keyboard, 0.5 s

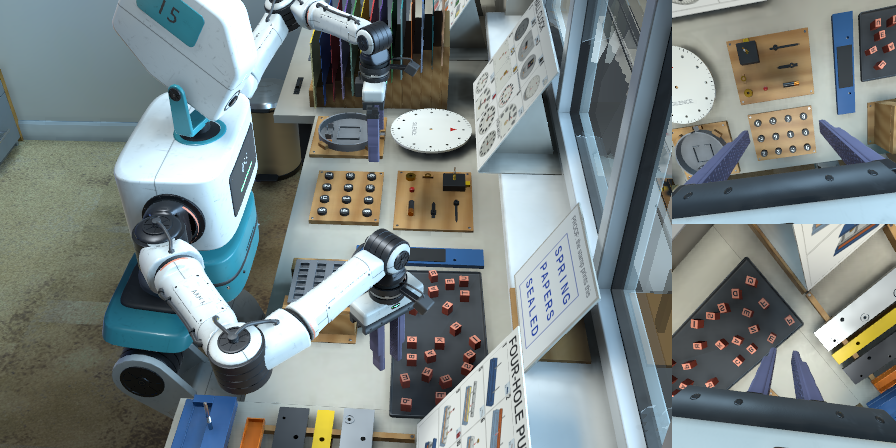R 44 1110 991, 0 100 0, -82 0 -57, 28. L 48 1012 1578, 0 100 0, -12 0 -99, 128. Base. Camera 1958, -3 62 78, 100 5 0

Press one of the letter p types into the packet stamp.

R> d27 f22 s46 e40
